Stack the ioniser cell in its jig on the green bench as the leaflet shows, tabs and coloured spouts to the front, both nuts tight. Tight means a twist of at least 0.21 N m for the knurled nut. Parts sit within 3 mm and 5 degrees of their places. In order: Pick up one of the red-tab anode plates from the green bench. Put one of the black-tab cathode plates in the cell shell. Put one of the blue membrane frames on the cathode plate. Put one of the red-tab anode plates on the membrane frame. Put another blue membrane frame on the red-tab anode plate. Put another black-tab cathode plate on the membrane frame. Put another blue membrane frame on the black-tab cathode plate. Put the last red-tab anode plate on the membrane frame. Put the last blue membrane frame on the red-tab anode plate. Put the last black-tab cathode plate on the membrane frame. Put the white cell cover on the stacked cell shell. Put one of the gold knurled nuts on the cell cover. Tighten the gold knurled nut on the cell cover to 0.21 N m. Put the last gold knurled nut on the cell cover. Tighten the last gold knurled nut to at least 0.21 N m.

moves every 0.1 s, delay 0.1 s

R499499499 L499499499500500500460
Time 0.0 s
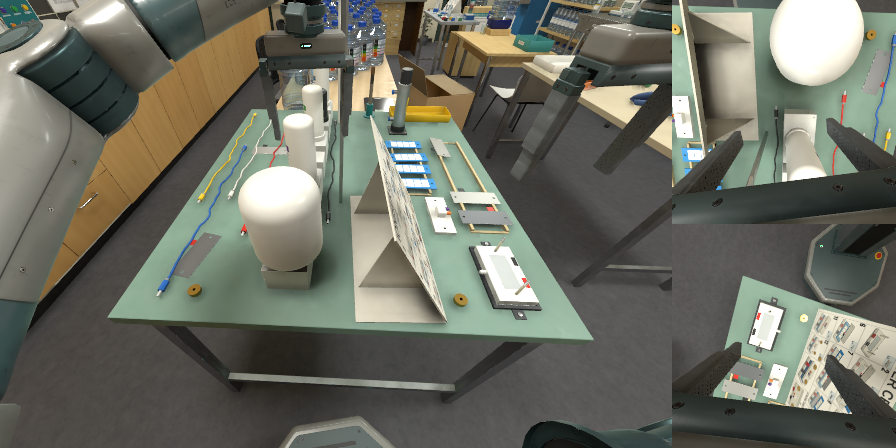C546 R580554331500600500401500486128e637488268 L482562377500600500401500486128e419521326

L493500498500501500460
L482500496500502500460e484494495
L466501494500503500460e467486489
L449502492500505500460e453477482
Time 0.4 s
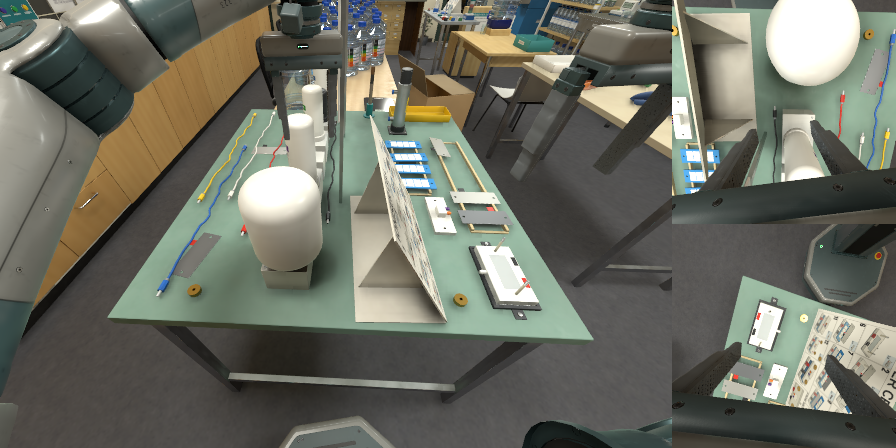C546 R580554331500600500401500486128e637488268 L480562377500600500401500487066e418521326

L437504490500506500460e443480478
L429508488500507499460e438492478
L428513486500508499500e437504478
L428518485500508500500e438514478
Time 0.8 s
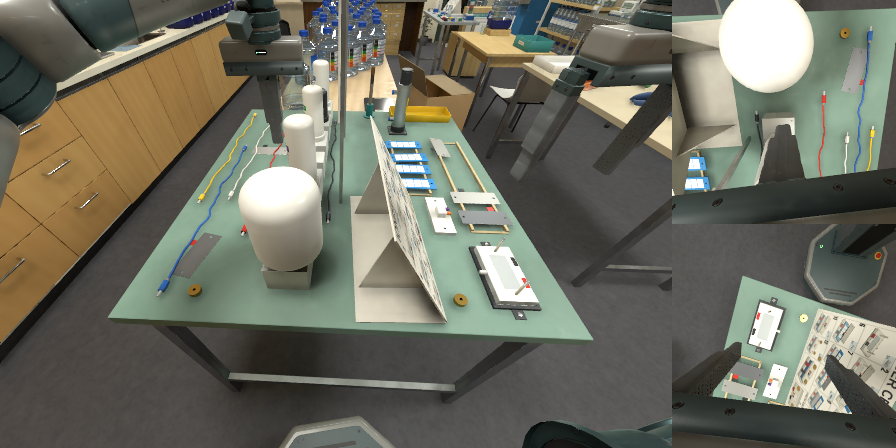C546 R580554331500600500401500486128e637488268 L459564374500600500400500495000e397516318

L430524484500509500500e440519477
L433530483499509500500e443523476
L436537482499509500500
L440543480499508500500
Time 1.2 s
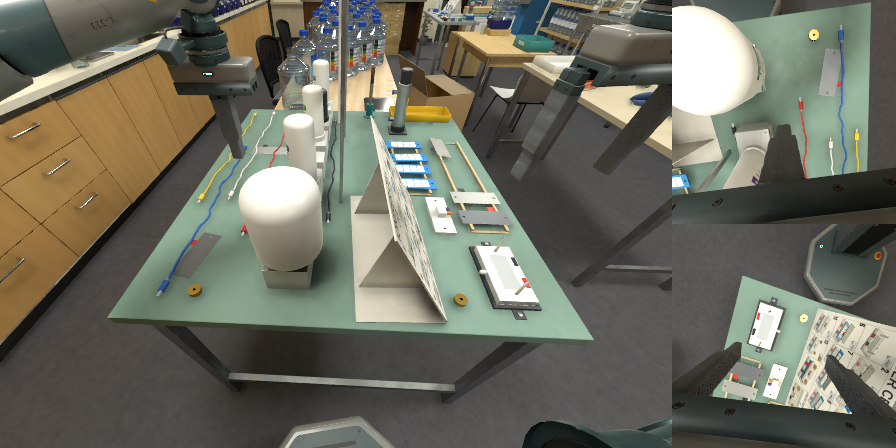C546 R580554331500600500401500486128e637489268 L439573369500600500400500504000e379522311

L445549479500508500500
L450554479500508500500
L455557478500508500500
L458559478500508500500
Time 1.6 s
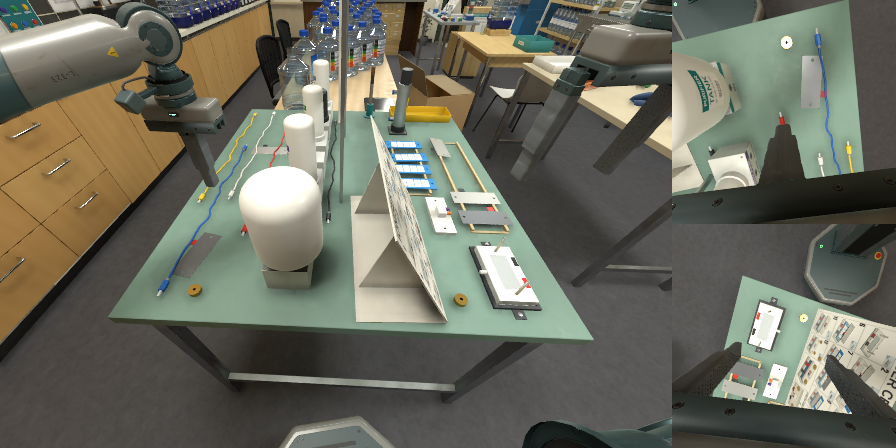C546 R580554331500600500401500486128e638489268 L425586364500600500401500511000e368529304

L460561478500508500500e467532473
L461562478500508500500
L463561479500508500500e473535474
L466559480500507500500e475536474
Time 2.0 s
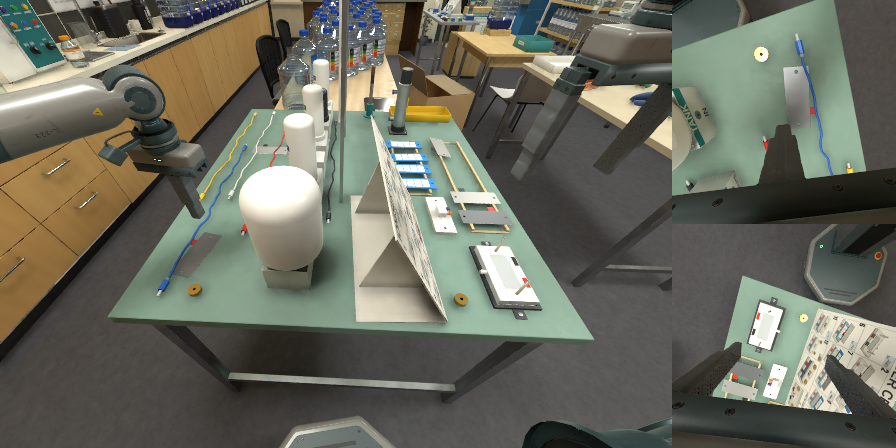C546 R580553331500600500401500486128e637488268 L411607357500600500402500521000e354542293

L473553483500506500500
L481543488
L489529493
L494516496
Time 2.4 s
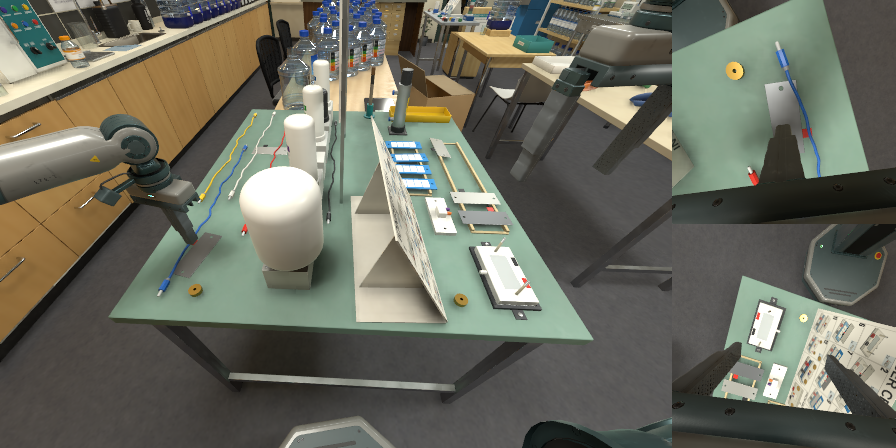C545 R580554331500600500401500486128e638489268 L405622353501600500403500526000e349551288

hold
hold
hold
hold
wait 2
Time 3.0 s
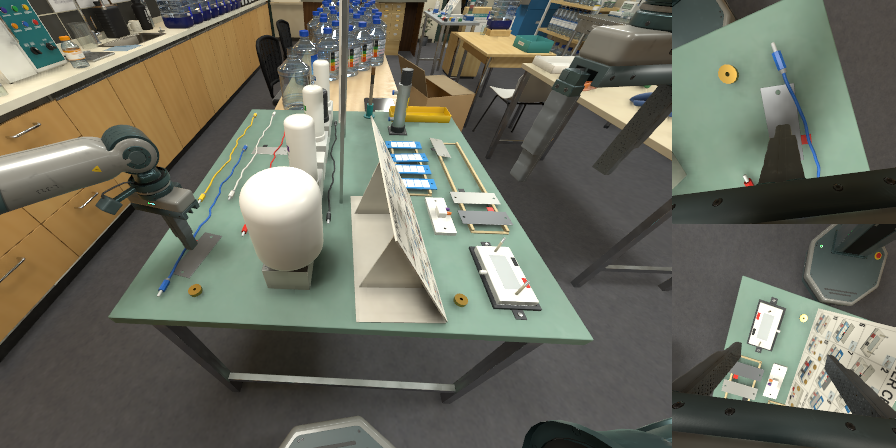C545 R580554331500600500401500486128e638489268 L404624353500600500403500526000e349552287

hold
L500498499
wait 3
L500500499
L501507499
L502515500500500501500
L502520500
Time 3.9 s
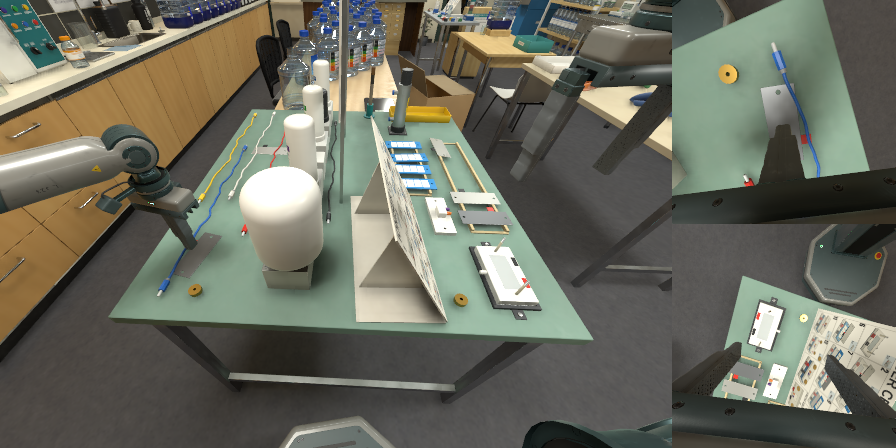C545 R580554331500600500401500486128e638488268 L404624353500600500403500526000e349552287

L501521500
L500517499
L500512499
L500508499
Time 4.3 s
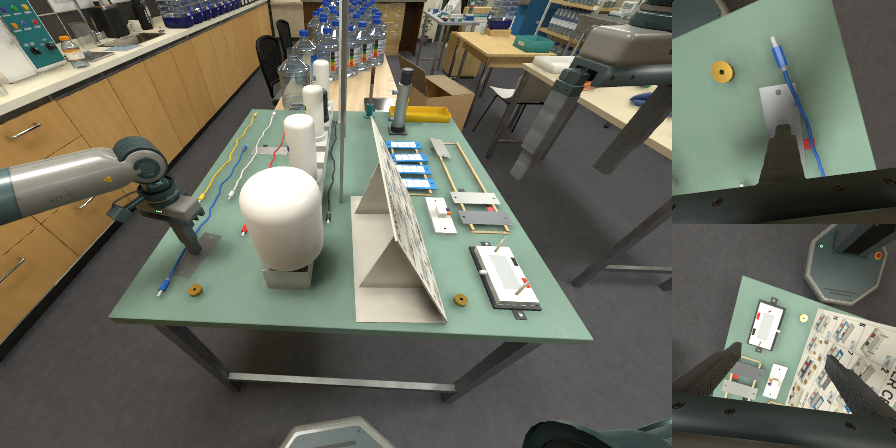C546 R580554331500600500401500486128e638488268 L404630353499600500403499526000e350555288

L501505499
L505504498
L510504496
L513504495
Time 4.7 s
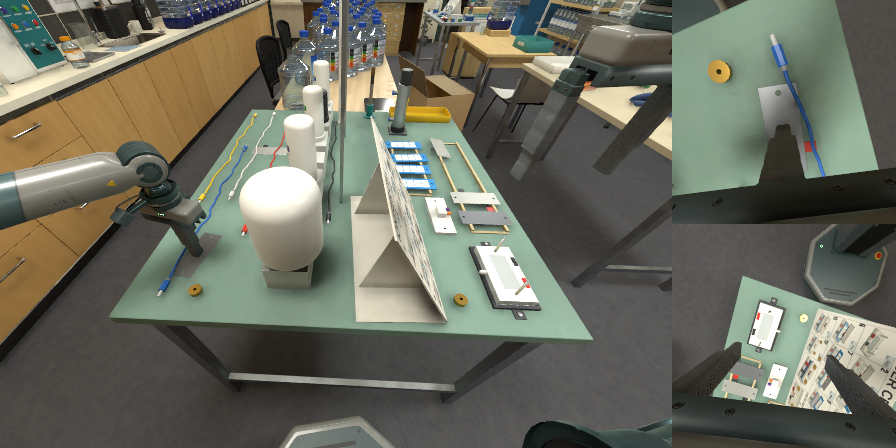C545 R580554331500600500401500486128e637489269 L405631353499600500403499526000e350556289

L513503495
L510497496
L506491497
L503486497
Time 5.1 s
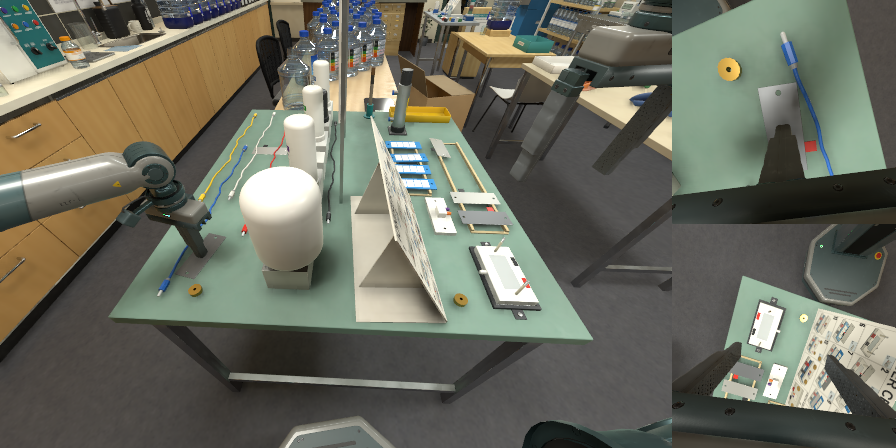C545 R580554331500600500401500486128e637489269 L408631352499600500403499526000e351556290

L501482498
L500485497
R500499498
hold
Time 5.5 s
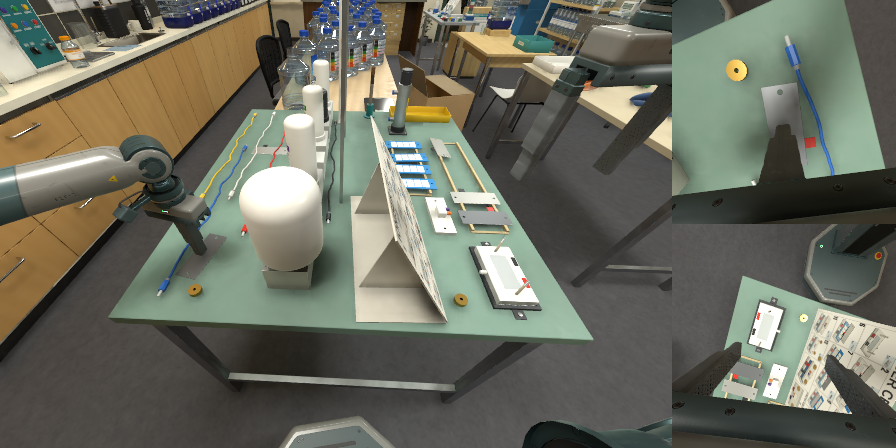C545 R580554331500600500401500486128e637488268 L409627352500600500403499526000e351554290

hold
hold
L500499499500500500540
L500499499500500500540
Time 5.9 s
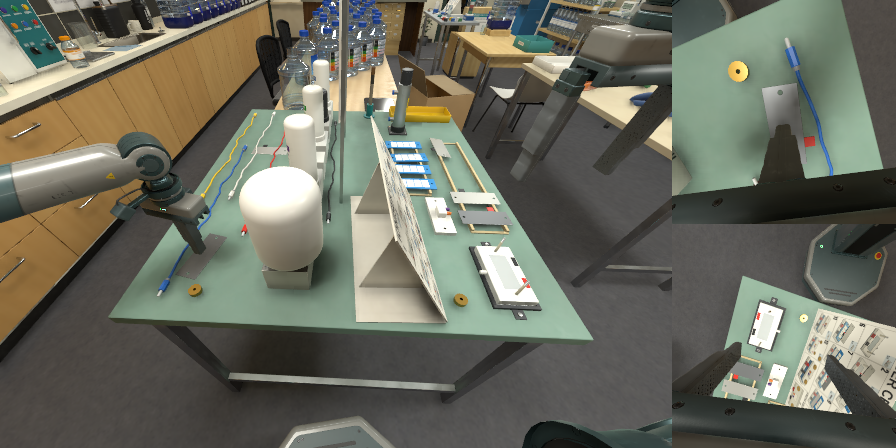C545 R580554331500600500401500486128e638489268 L409626351500600500403499526000e351553289

L500499499500500500540
L500499500500500500525
hold
hold
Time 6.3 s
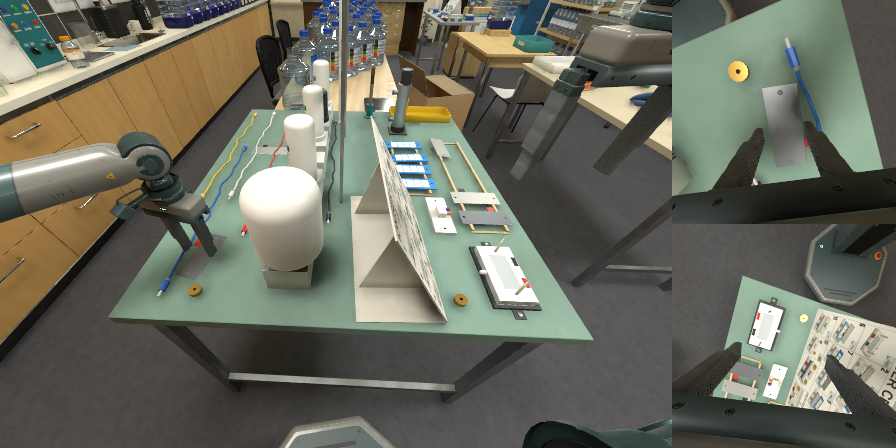C545 R580554331500600500401500486128e638489268 L409626351499600500403500526062e351553290

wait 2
L500501499
L499507499500500499500
L498514500
L497515500
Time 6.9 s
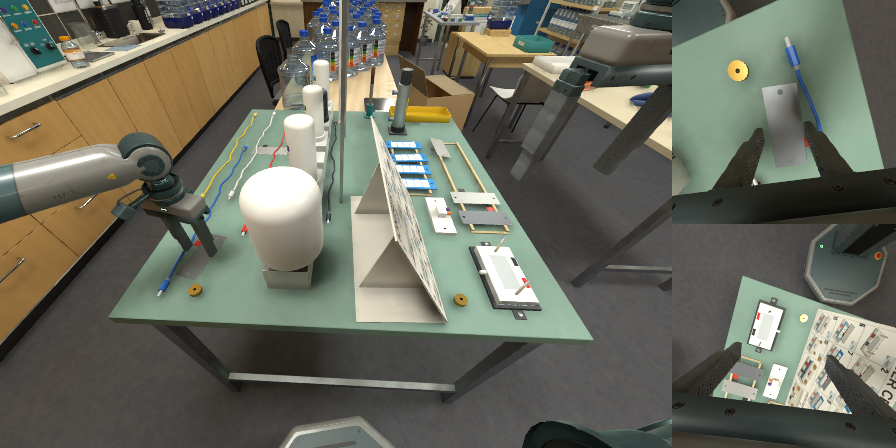C545 R580554331500600500401500486128e638489268 L409628352500600500403500526062e351554289

L498513500
L499509499
L500506499
L500504499
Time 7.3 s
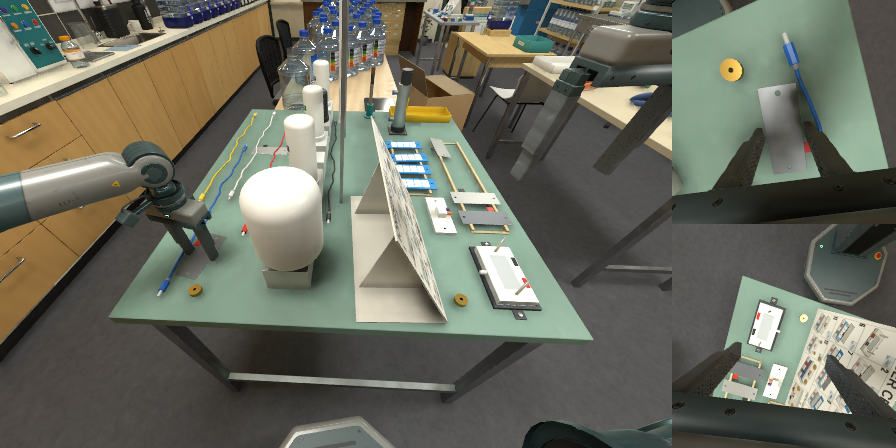C545 R580554331500600500401500486128e638489268 L408632352500600500403500526062e351556289

hold
hold
hold
L500502499500500500482
hold
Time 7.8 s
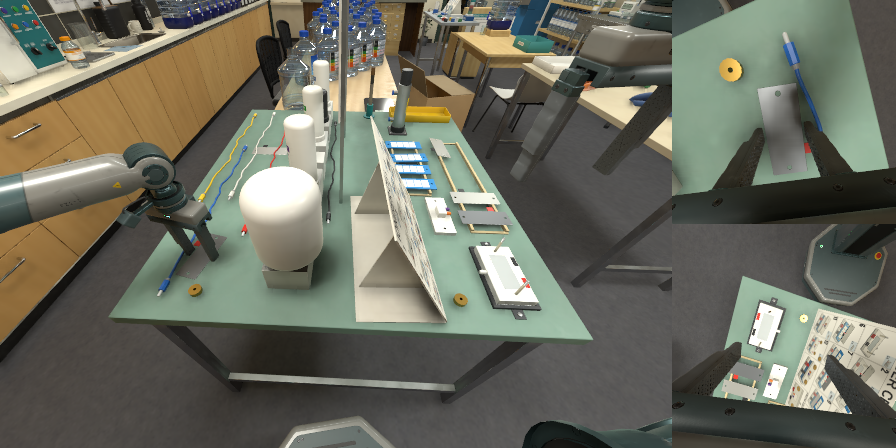C545 R580554331500600500401500486128e637489269 L408632352500600500403500526062e351556290

hold
hold
L500496499500499500500
L500486499500496500500
L500470498500490500500e500484501
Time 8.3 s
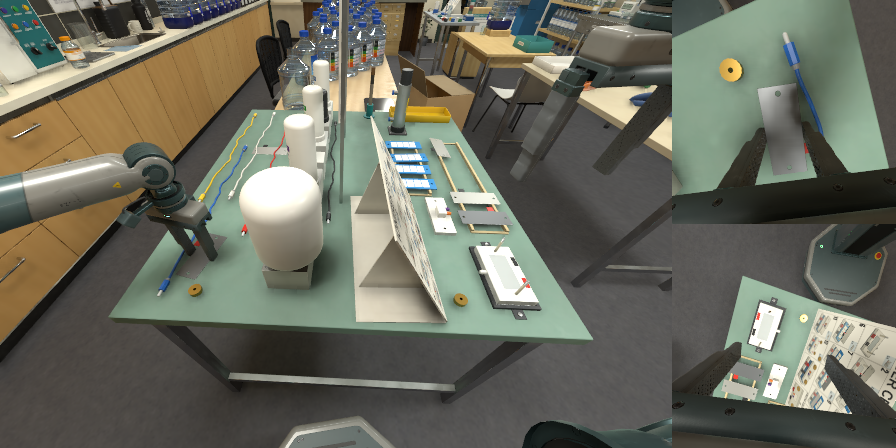C545 R580554331500600500401500486128e637489269 L408632352500600500403500526055e351556289

L500451496500482500500e499476499
Re498498502 L501437492499474500500e498469497
L501428489499466500500e498465496
L501425485499462500500
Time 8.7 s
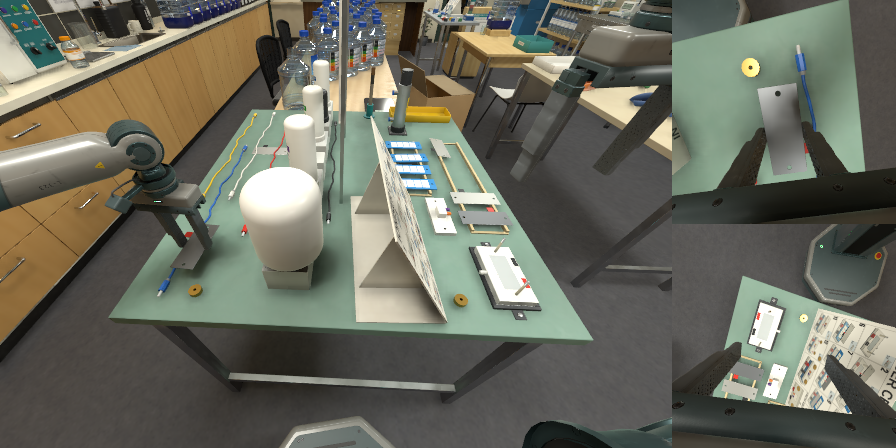C545 R580554331500600500401500486128e638489268 L408618351500600500400500507055e350551289

L502423482500460500500
L502423479500460500500
L502423478499461500500
L503423477499461500500e502461493
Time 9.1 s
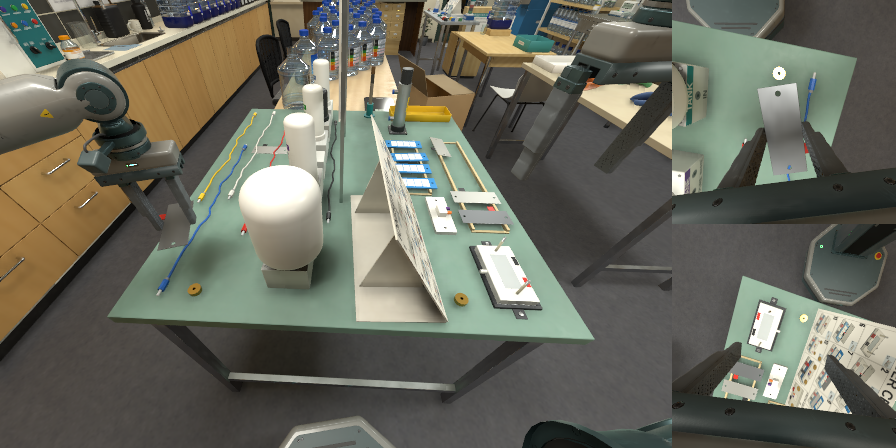C545 R580553331500600500401500486128e637488268 L409592345500600500408500461055e349536286

L503423478499461500500e503459492
L503424478499461500500e505455491
L502427479499462500500e506450487
L502435480500467500500e507454487
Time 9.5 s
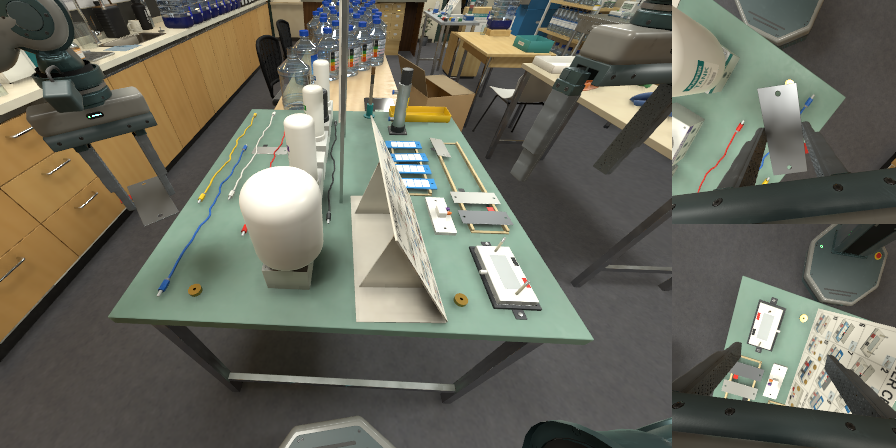C545 R580553331500600500401500486128e637488268 L410572340500600500427500431055e349527283

L502448484500473500500e507459487
L501464488500482500500e506470490
L500479493
L500490497500495500500
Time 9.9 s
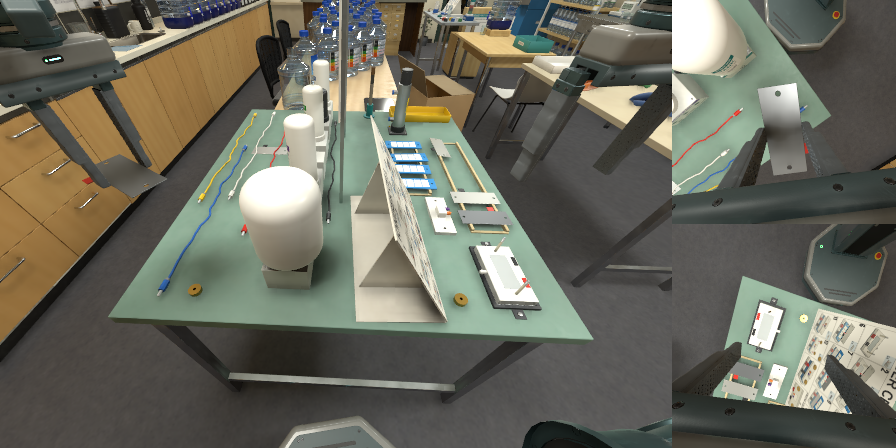C545 R580554331500600500401500486128e637488268 L410557335500600500449500414055e351514279

hold
L500498499
hold
hold
hold
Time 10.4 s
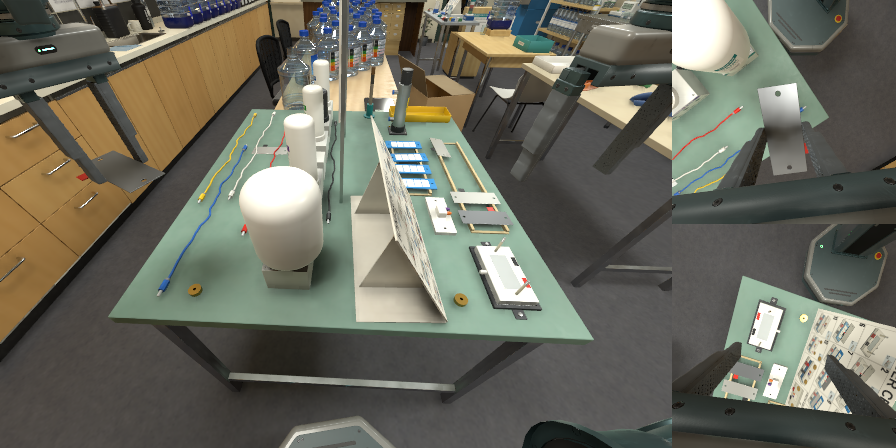C545 R580554331500600500401500486128e637488268 L410555335500600500451500413055e352512278

hold
R501499498500502500500
R503498498501503501500
R505498497501505502500
R506497496501506502500
R508498495501508503500
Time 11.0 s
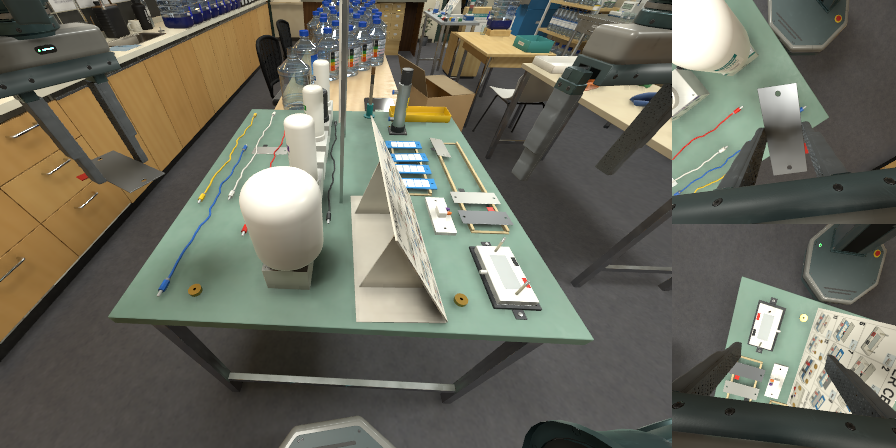C545 R581553331499600500401499489128e639490267 L410555335500600500451500413055e352512278

R508497495501509503500
R509497494501511504500e509508488
R510497494501512504500e509508486
R511498493501514505500e511510484
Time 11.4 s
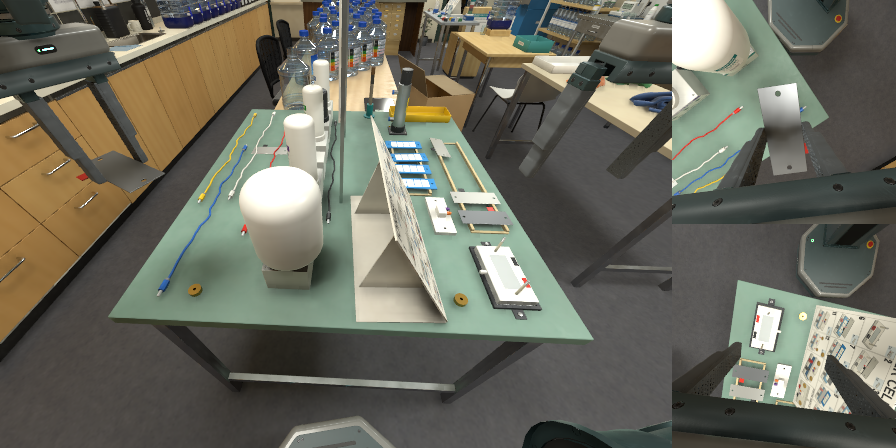C545 R583553330496600501400496497128e641492264 L410555335500600500451500413055e352512278

R512498493501515506500e512513484
R512499492501516507500e513516484
R512499492500517507500
R512500491500518508500
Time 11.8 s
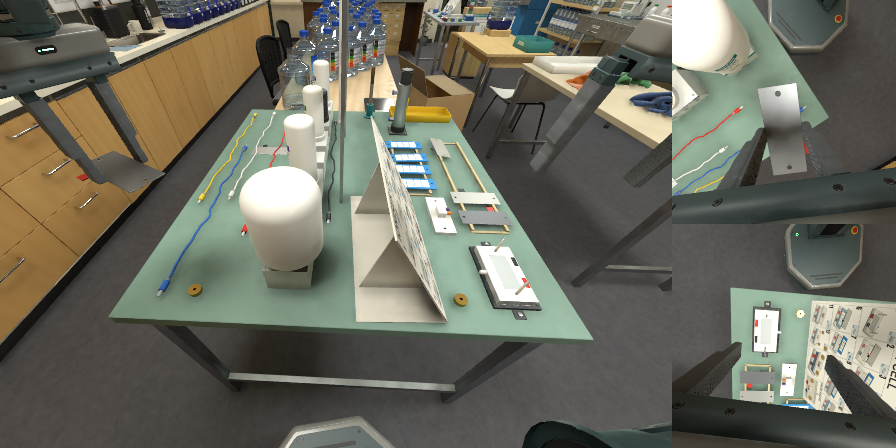C545 R587553328489599504402489515128e646497258 L410555335500600500451500413055e352512278

R511500491499518509500
R510501492499519509500e515525484
R508502492498519510500e514526485
R507503492498519511500e514528485
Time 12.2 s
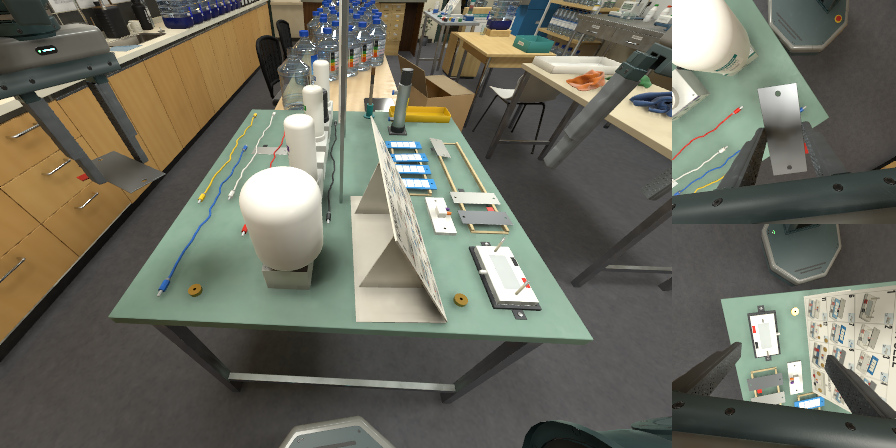C545 R590553326482598506407481531128e650504254 L410555335500600500451500413055e351512278

R505504493497519512500e514531489
R503505494497519512500e514533491
R500506495496519512500e513535495
R498506495495519512500e512536498
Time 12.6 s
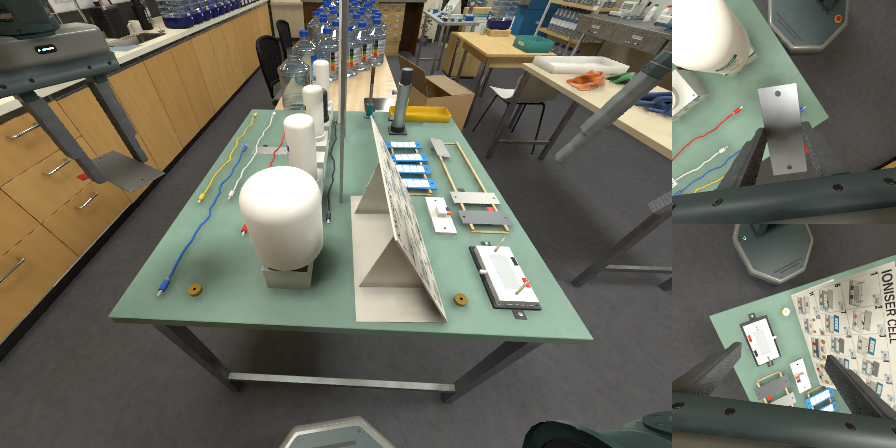C545 R592554324471595508418471549128e655513250 L410555335500600500451500413055e352512279

R495506496494518513500e511538501
R493506498493517513500e510538504
R490506500492516513500e508538510
R488507501491515513500e507540513
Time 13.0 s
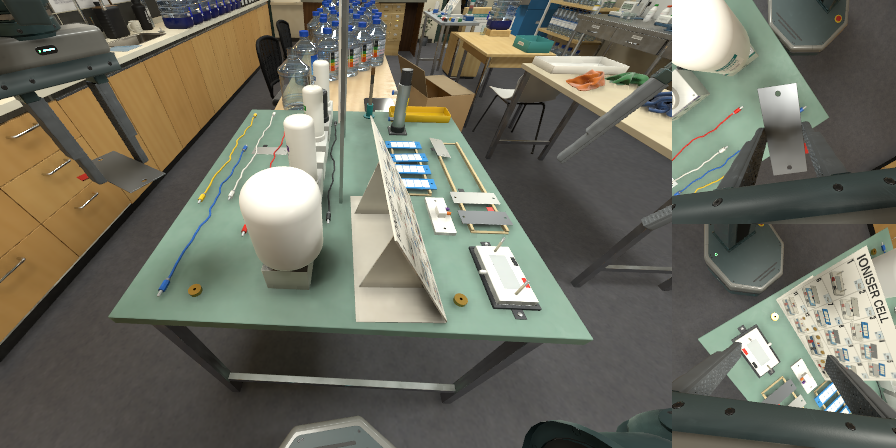C545 R591556324459591510436464568128e659528249 L410555335500600500451500413055e351512279

R486507503490515512500e505538518
R484508504490514511500e503539523
R482509506489513510500e502538527
R480510508488512509500e499538533
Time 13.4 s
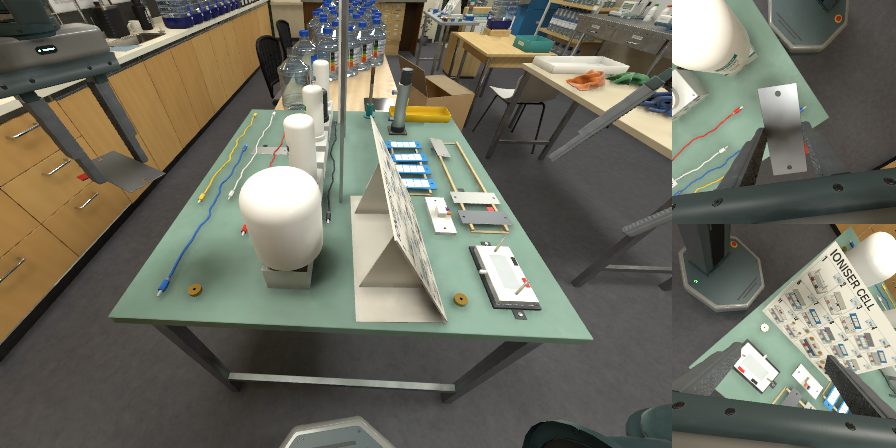C545 R587558325450586508450464579128e660536253 L410555335500600500451500413055e351512278

R478510511487511508500e496535538
R477510512487510506500e493532541
R475509513486509504500e491527545 Le501499501
R473508513487508502500e490521547
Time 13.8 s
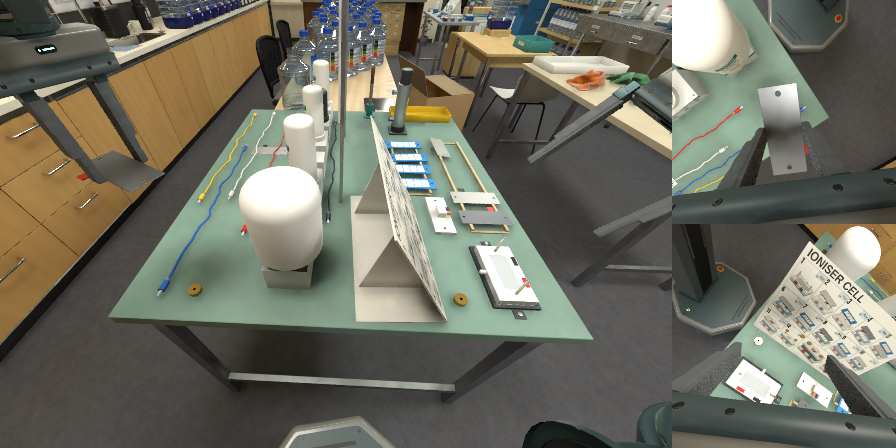C545 R580562328443582503465473590128e659549265 L410555335500600500451500413055e351512278

R470506514486508500500e486516549 Le501501501
R467504514486508498500e483509554
R467502514487508496500e482503552
R468501513489507494500e481499549
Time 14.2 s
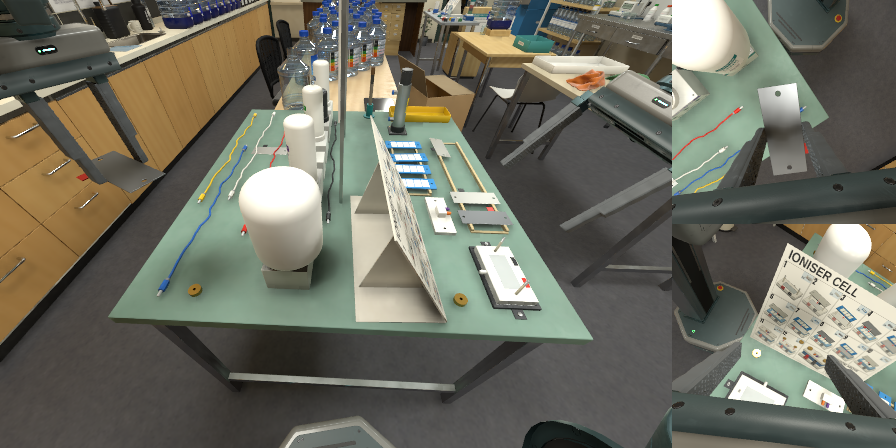C545 R572564333443582496473486595128e654552279 L410555335500600500451500413055e351512278

R468499512490507493500e479494547 Le500501501
R469497511491507492500e478489545 Le500501501
R470495510492507491500e476484543
R471494509492508490500e476479540
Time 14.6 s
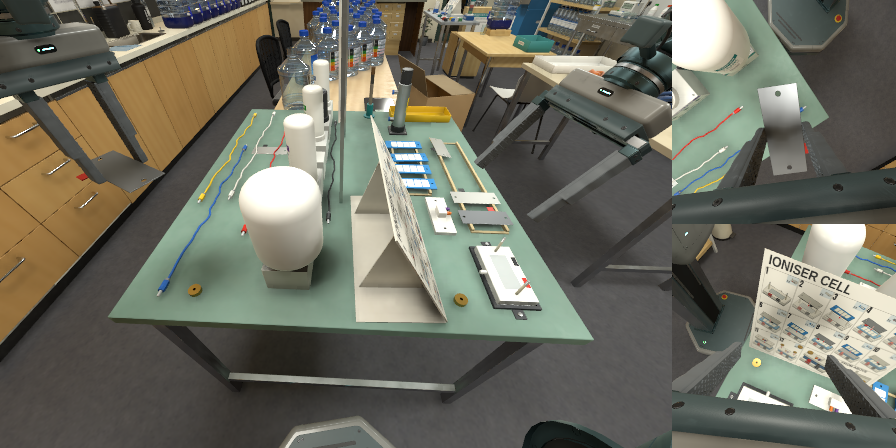C545 R563564336448585490479499598128e648550293 L410555335500600500451500413055e351512278

R472493509494508489500e475476538
R474492508495509488500e474473536
R477491507496509487500e474471533
R479491506497509487500e475470529
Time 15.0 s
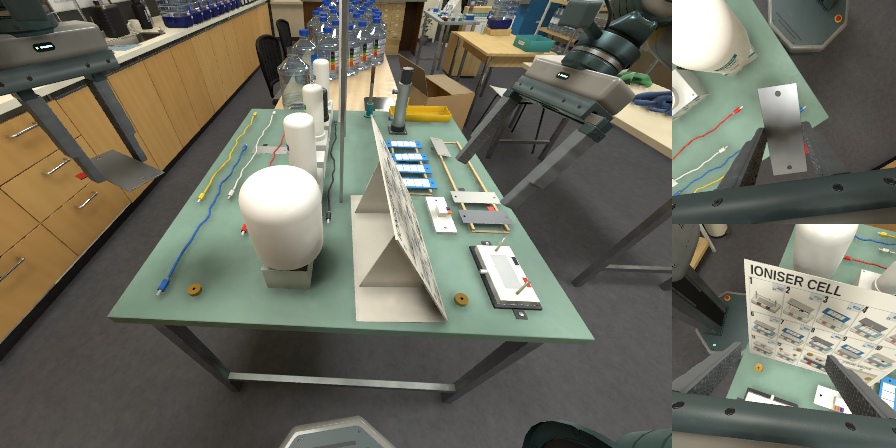C546 R554562339458590488488508599128e641542304 L410555335500600500451500413055e352512278

R481490506498509487500e475469526
R483490506499509486500e475467523
R486489506500510486500e476465519
R488489505501510487500e477466516
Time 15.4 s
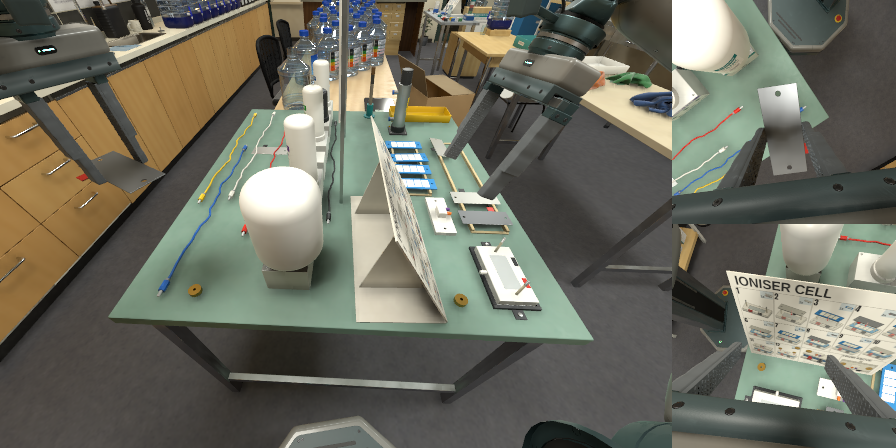C546 R549560341468594488497511599128e636535309 L410555335500600500451500413055e352512278

R489489504501510487500e478468514
R491489504502510488500e479469511
R493490504502509488500e480470509
R495490504503509489500e481471507
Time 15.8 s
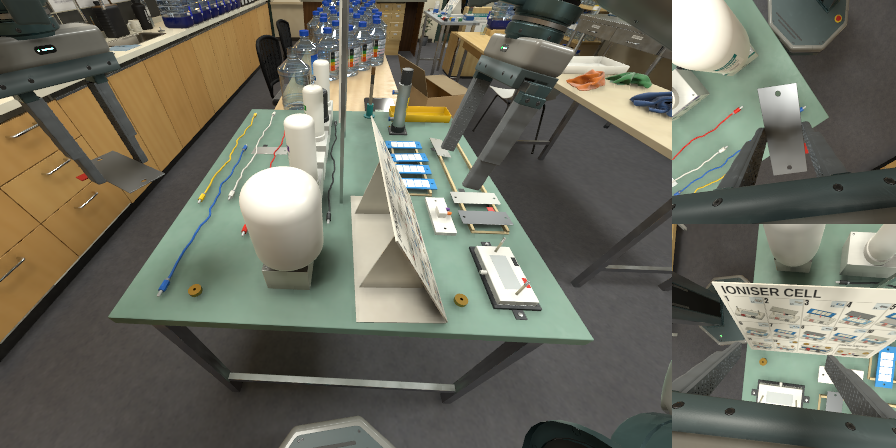C546 R546557343480598492509510599128e629525314 L410555335500600500451500413055e352512278

R496490504503509490500e483473505
R497490503503508491500e484475504
R498491503503508492500e486478503
R499492502503507493500e487481502
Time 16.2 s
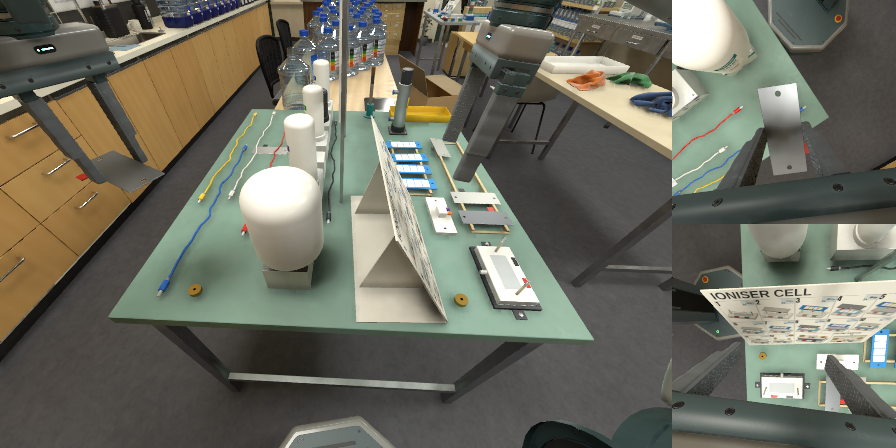C546 R544554345492600496521505598128e623515315 L410555335500600500451500413055e352512278

R499493502503506494500e489484502
R500494501502505495500e490487502
R500495501502503496500e493490501
R500496500501502497500
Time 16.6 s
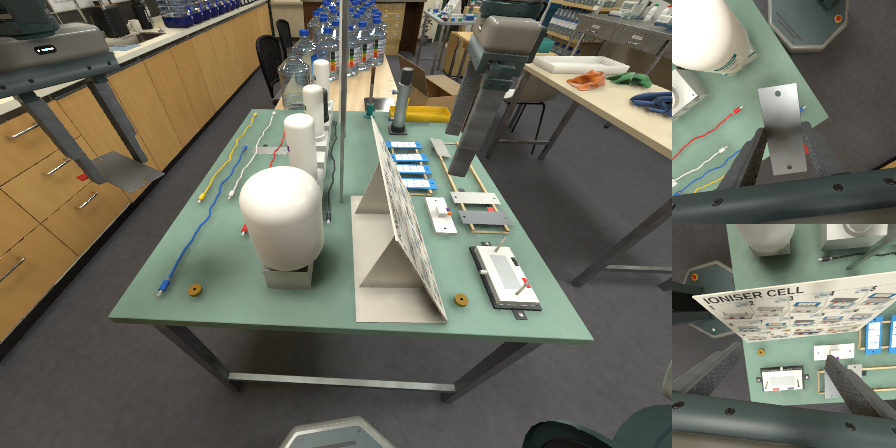C546 R544552346498600499527501596128e620510315 L410555335500600500451500413055e352512278

hold
hold
hold
hold
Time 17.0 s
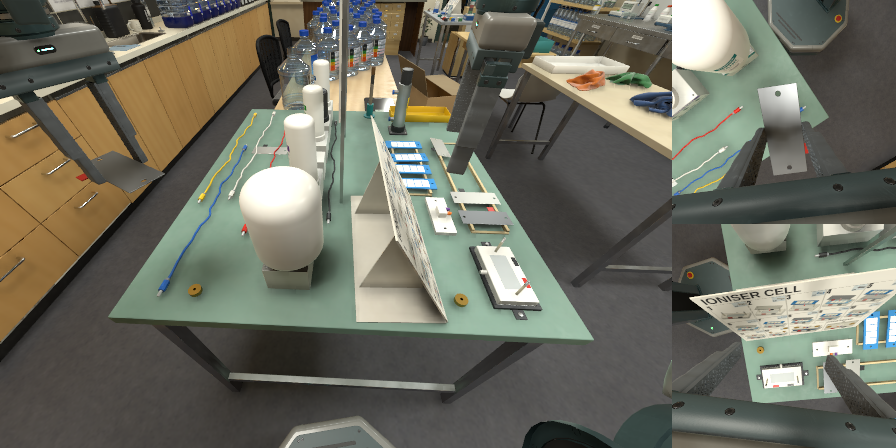C546 R544552346500600500528500596128e619509315 L410555335500600500451500413055e352512278

hold
hold
R501499498
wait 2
B500501500
R500499498 B500505499
B501511497
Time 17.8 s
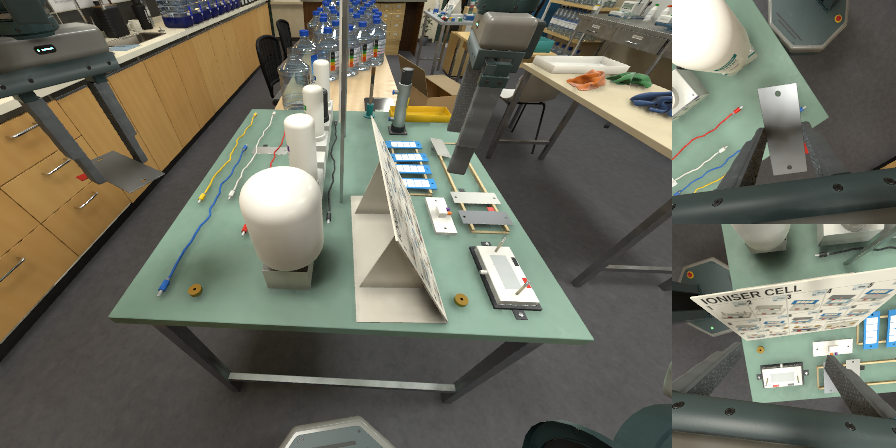C546 R544552346500600500528500596128e619509315 L410555335500600500451500413055e351512278

B501518495
B501525494
B501532493
B502539492
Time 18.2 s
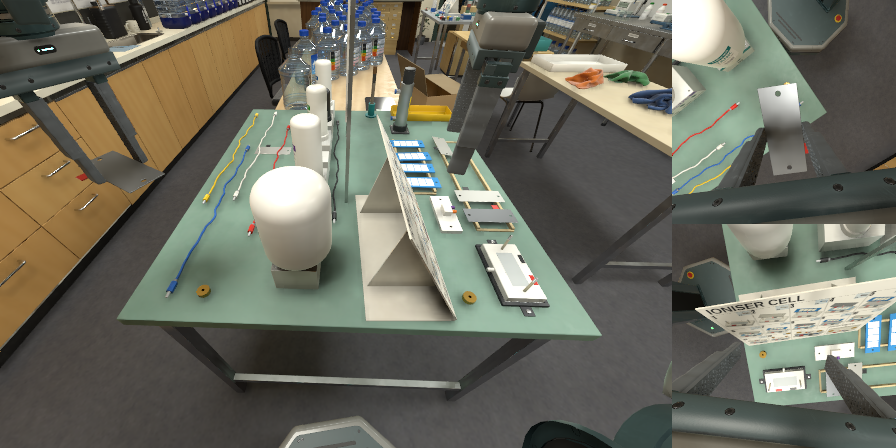C546 R544552345500600500528500596128e619509315 L410555335500600500451500413055e351512278

B503545490
B503550488
B503555487
B504560486
